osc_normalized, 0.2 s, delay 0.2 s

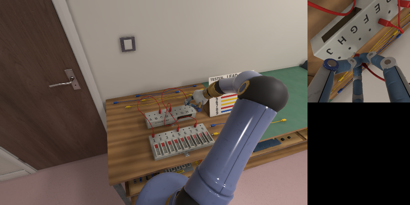R 554 -232 915, 48 35 -80, 73 35 59, 1, tips 0 -2 142, 10 3 145, -12 4 145. Base. Head -15 44. Camera 19 129 1509, 70 -19 -69, -26 -97 0

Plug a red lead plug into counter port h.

[0.000, 0.000, 0.000, 0.000, 0.000, 0.000, 0.78, 0.000, 0.000, 0.000, 0.000, 0.000, 0.000, 0.000, 0.000, 0.000, 0.000, 0.000, 0.000, 0.000, 0.000]
